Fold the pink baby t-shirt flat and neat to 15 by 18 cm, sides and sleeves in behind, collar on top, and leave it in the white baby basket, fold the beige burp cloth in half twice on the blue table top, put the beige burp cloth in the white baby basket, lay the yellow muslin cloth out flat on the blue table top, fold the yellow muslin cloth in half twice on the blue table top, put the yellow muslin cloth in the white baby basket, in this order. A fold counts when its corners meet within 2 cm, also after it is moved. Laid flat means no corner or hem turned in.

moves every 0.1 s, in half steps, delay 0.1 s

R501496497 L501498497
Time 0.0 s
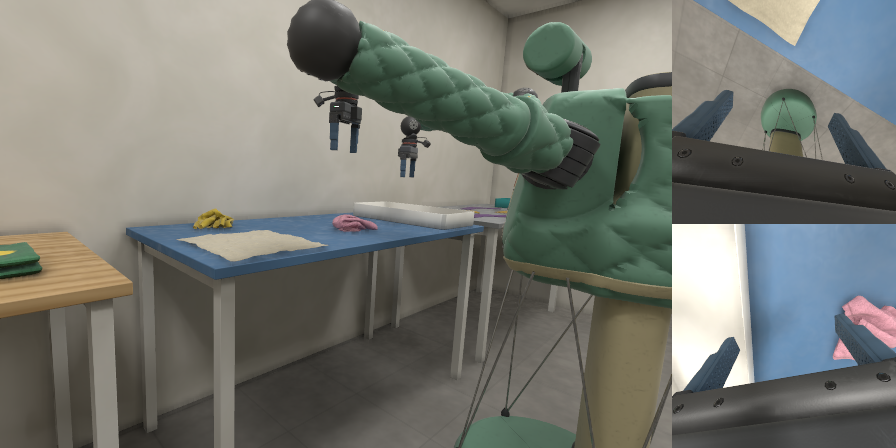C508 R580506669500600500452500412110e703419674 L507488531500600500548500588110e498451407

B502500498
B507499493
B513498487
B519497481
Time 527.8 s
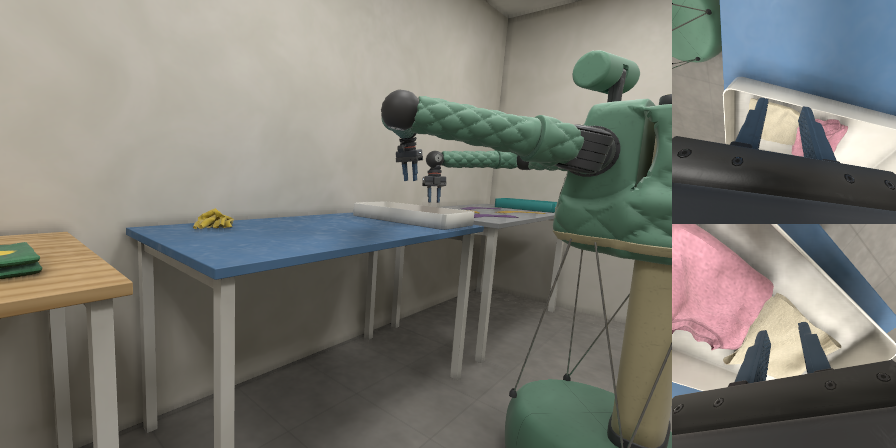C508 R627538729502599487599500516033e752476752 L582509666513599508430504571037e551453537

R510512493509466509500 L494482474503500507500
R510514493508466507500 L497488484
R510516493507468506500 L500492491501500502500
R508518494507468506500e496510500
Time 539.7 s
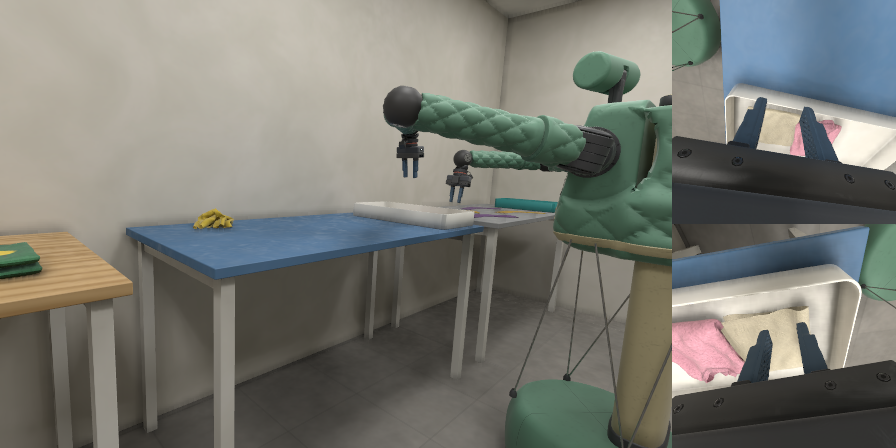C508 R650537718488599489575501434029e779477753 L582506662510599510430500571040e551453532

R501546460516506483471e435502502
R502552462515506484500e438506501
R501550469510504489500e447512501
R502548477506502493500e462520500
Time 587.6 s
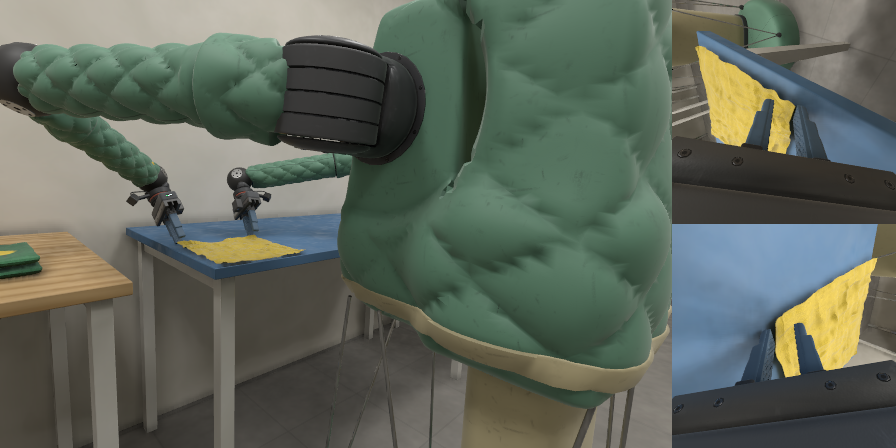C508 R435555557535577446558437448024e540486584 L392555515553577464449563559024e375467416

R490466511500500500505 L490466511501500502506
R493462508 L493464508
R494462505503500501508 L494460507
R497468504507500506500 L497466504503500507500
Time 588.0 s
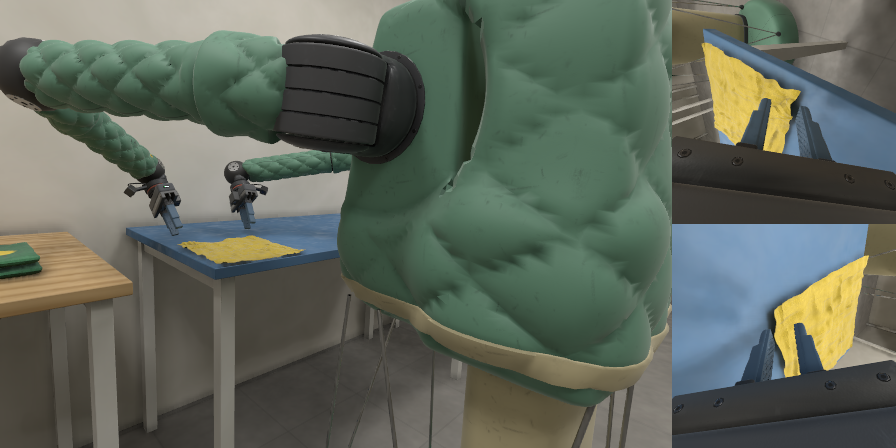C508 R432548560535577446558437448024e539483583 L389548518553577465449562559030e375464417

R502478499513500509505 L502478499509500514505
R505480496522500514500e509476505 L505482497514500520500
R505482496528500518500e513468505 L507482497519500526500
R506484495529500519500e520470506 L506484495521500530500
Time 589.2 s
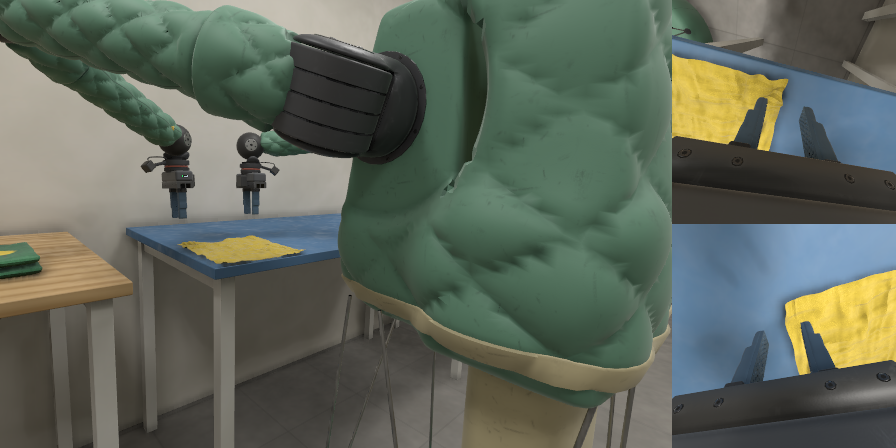C508 R434540558502600498570497429038e555464588 L392540517502600498430503571039e375441399

R502498499503500501500
hold
hold
hold
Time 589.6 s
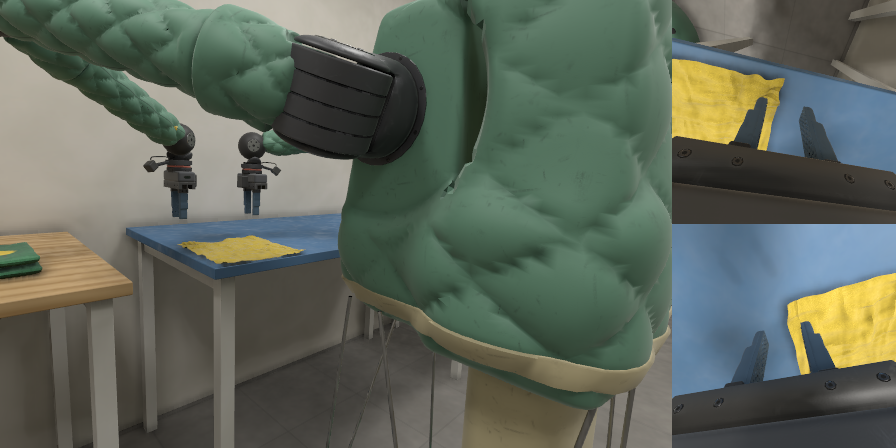C508 R434541558500600500570500429038e555463588 L392541517500600500430499571039e375440399

hold
L503494496
R504494498
hold
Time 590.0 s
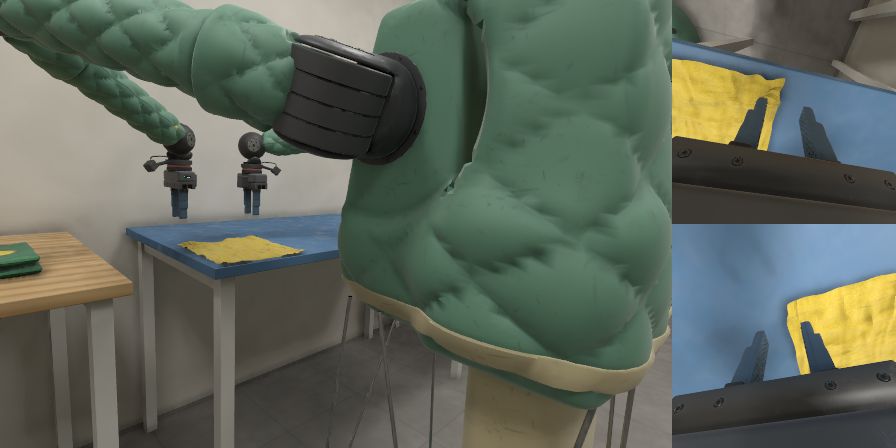C508 R434540558500600500570500429038e556463588 L392540517500600500430500572039e375440398

hold
R501498497
hold
R500498500
R499498503 L500498500 B498500500
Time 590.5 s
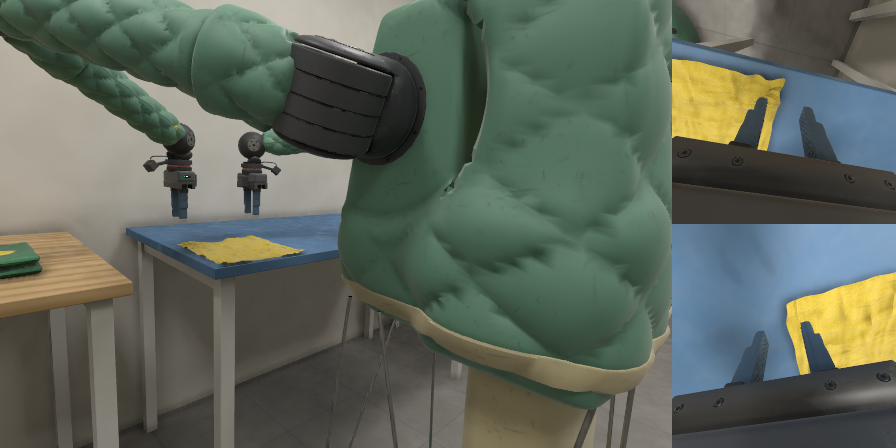C508 R434540558500600500570500429038e555463588 L392540517500600500430500572039e375440398

R497496504 L497498504 B497500500
R495494504 L496496506 B495500500
R493496508 L491496509 B493500500
R491498509 L489496510 B492500500
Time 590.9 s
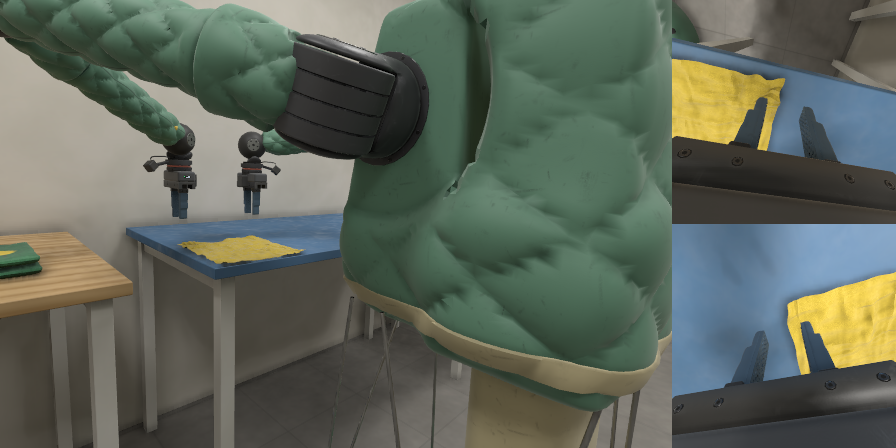C508 R434540558500600500570500429038e556463586 L392540517500600500430500572039e377441398

R488496512 L488496512 B491500500
R485498516 L485498516 B489500500
R484498517 L484496518 B488500500
R483496519 L483494519e504510531 B486500500
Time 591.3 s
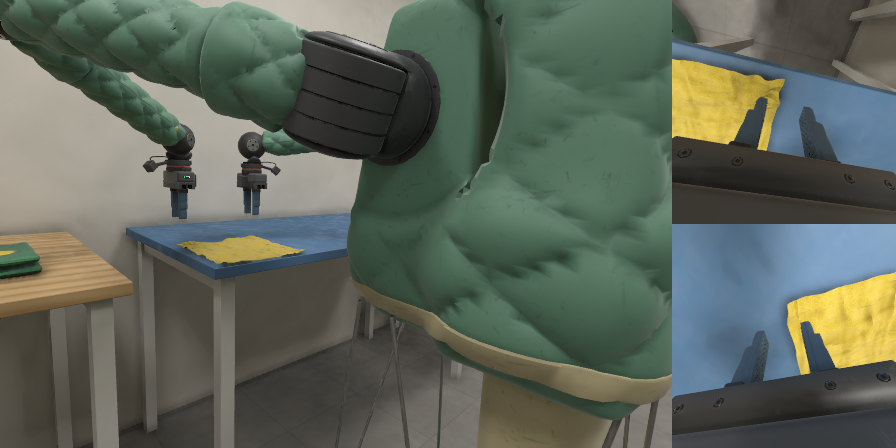C508 R434540558500600500570500429038e557464582 L392540517500600500430500572039e380442397

R483496519 L482496518 B486500500
R481496520 L482496518 B485500500
R479498521 L479498521 B484500500
R477498522 L478500524 B484500500
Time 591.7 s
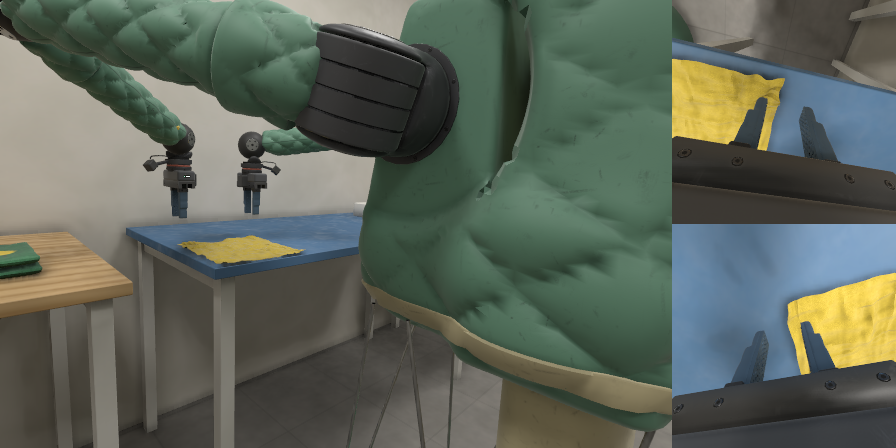C508 R434540558501600500570500429038e558465576 L392540517500600500430500572039e386443396

R479496521 L479496521 B484500500
R478498524e466508490 L479496521 B483500500
R479498521 L479496521 B484500500
R479494521 L480496523 B484500500
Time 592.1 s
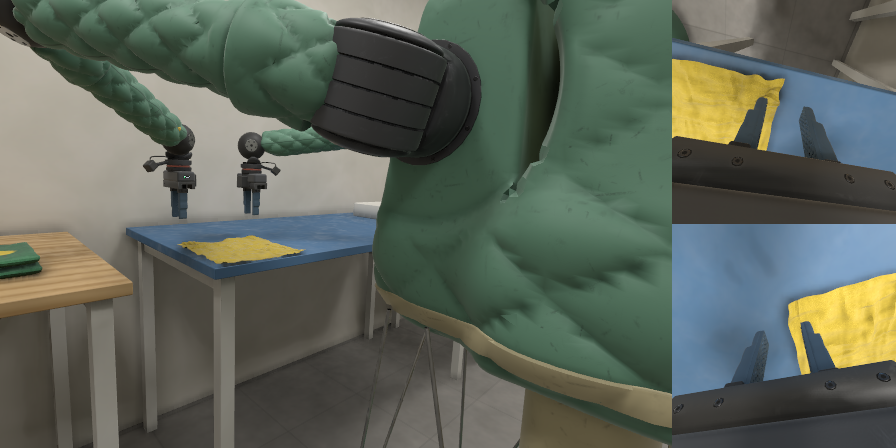C508 R434540558500600500570500429038e559465570 L392540517500600500430500572039e391445395

R481496520 L480498523 B485500500
R481498520 L481498520 B485500500
R482498518 L482496518 B486500500
R485496516 L485496516 B488500500
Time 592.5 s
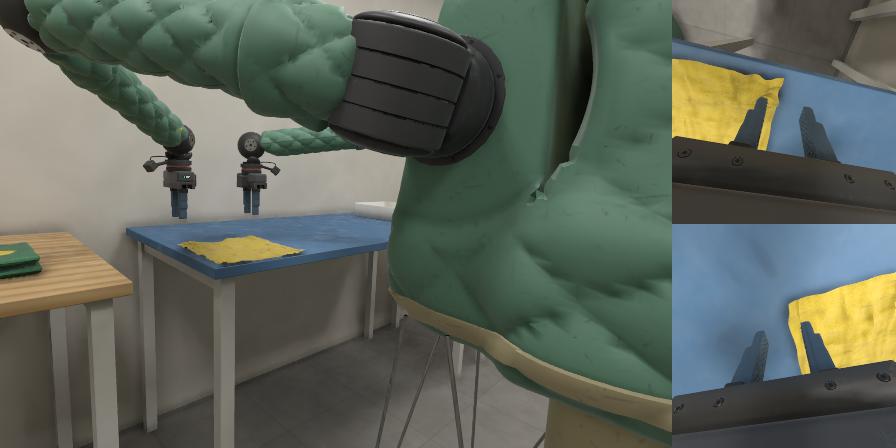C508 R434540558500600500570500429038e560466564 L391540517500600500430500571039e397447395

R485496516 L485496516e509516538 B488500500
R486498513 L486498513 B489500500
R490496511 L489496510 B491500500
R493494508 L493496508 B493500500
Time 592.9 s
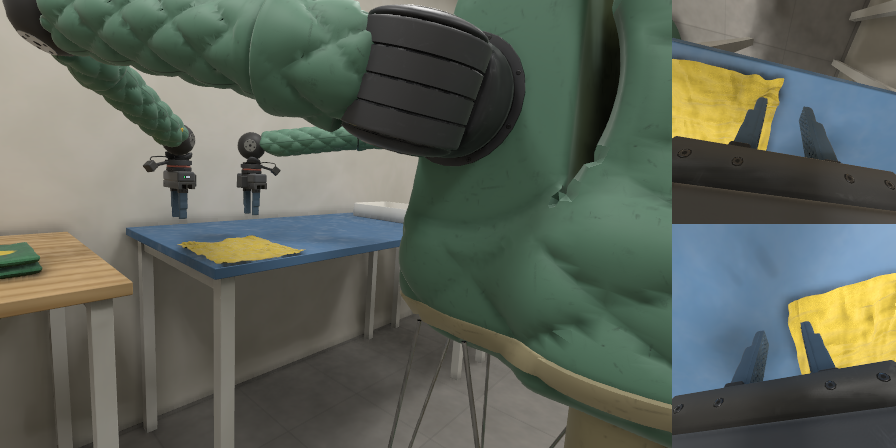C508 R434540558500600500570500429038e560467560 L392540517500600500430500571039e401447395

R493496508 L493498508 B494500500
R495498504 L495498504 B496500500
R498496501 L499496503 B498500500
hold
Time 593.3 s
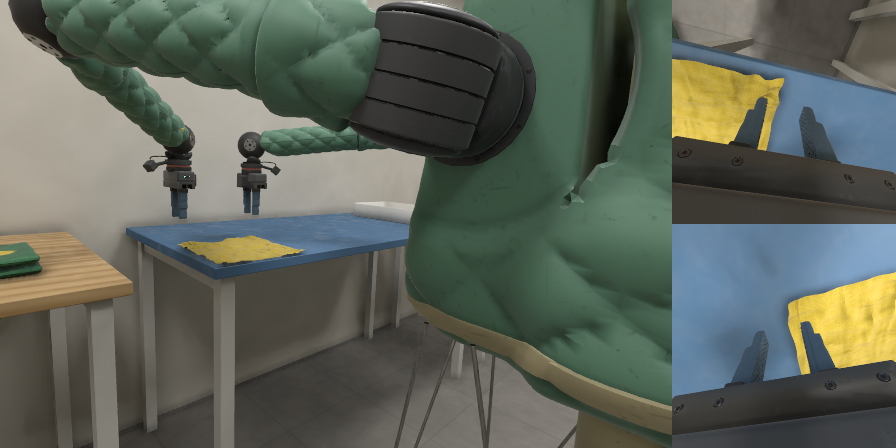C508 R434540558500600500570500429038e560467558 L392540517500600500430500572039e403448395

hold
hold
R504498498 L504498498
R505510496 L505510496
R506528495499500498500 L505528496499500498500
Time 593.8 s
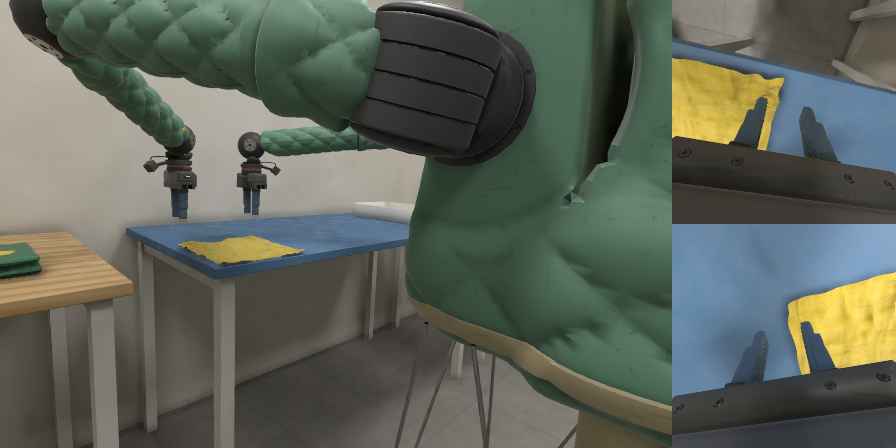C508 R434541558500600500570500429038e560468558 L392541517500600500430500572039e403448395

R508548494496500497500 L506546495496500497500
R507560492 L507556497496500497500
R508556494497500499500e477538493 L507556497
R506546495 L506548495499500498500
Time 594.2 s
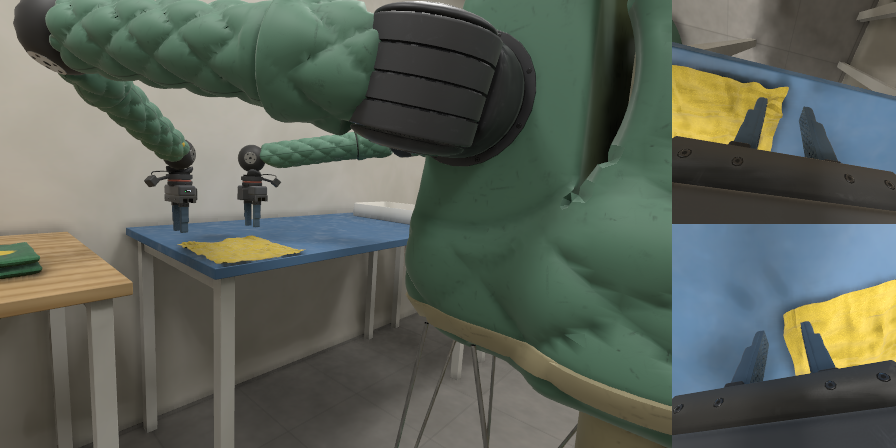C508 R435554557502600498570497429038e560474558 L393553517502600498430503571039e402455397

R505530496 L506532495
R503522496 L503522496
R502514499 L502514499e507522528
R502514499 L502512499
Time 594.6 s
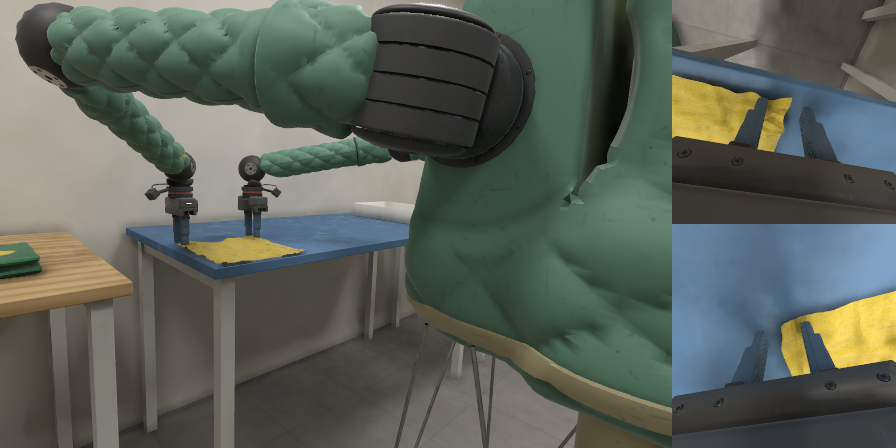C508 R435560557502600498570497429038e559477558 L393560516503600498430503572039e402458398

R502508499 L502506499
R502506499 L501506497
hold
R502498499499500498503
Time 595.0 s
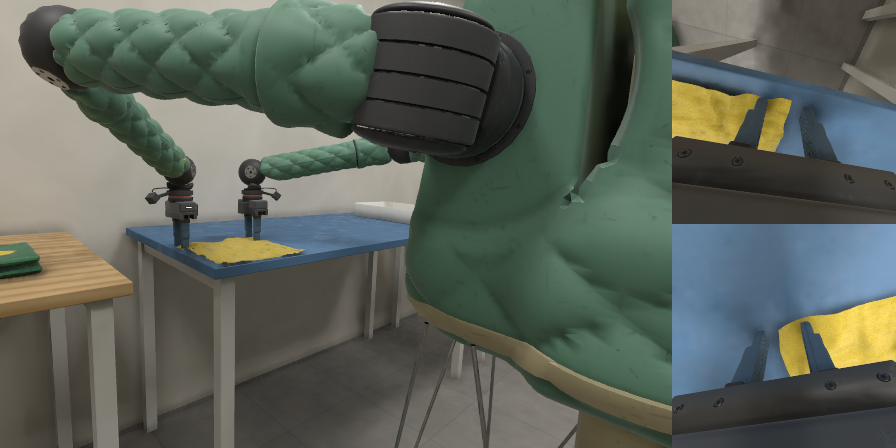C508 R435561557502600498570497429038e559478558 L393562516502600498430503572039e402459399

hold
R502498499500500500500
hold
hold
R503498496501500502495 L503498496500500500497
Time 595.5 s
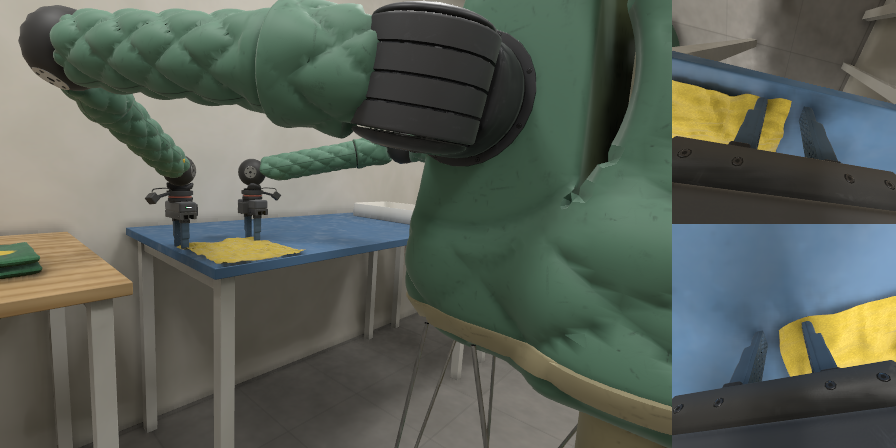C508 R435561557502600497570496429041e559478558 L393562516502600498430503572039e402459399

R505498496503500501492 L505498496500500500494
R505498496 L505498496
R505498496500500500496 L505498496500500500497
R505498496 L505498496
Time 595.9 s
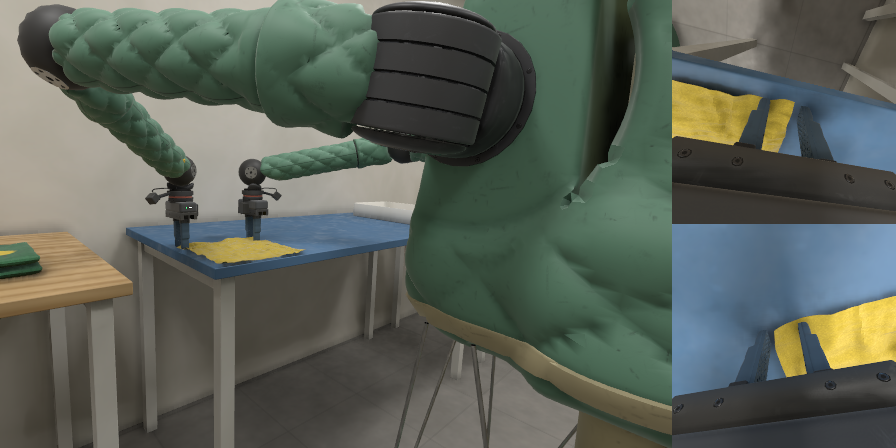C508 R436561556502600498570497429029e560478558 L394562516502600498430503572030e402459398

R505498496500500500497 L505498496498500501496
R505498496 L505498496
R505498496500500500496 L505498496500500500496
R505498496 L505498496
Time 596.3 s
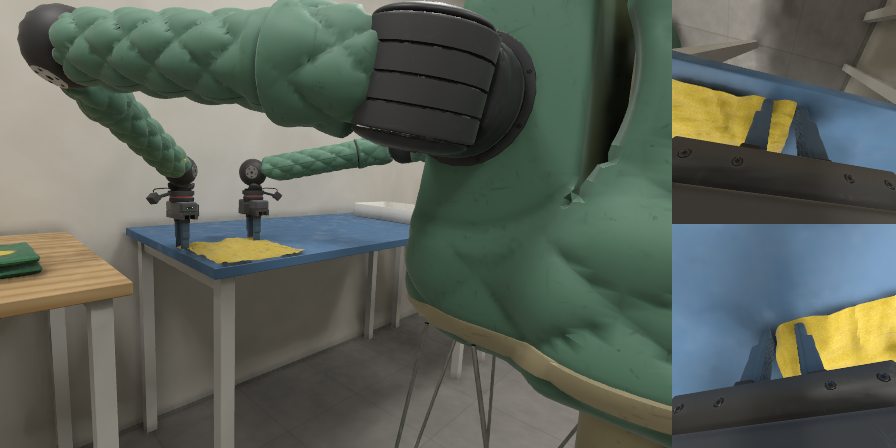C508 R437561555502600498570497429021e560478559 L395562515502600497430504572022e402458398

R505498496500500500496 L505496496500500500497
R505498496 L505496496
R505498497500500500497 L505498496500500500496
R505496497 L505496496
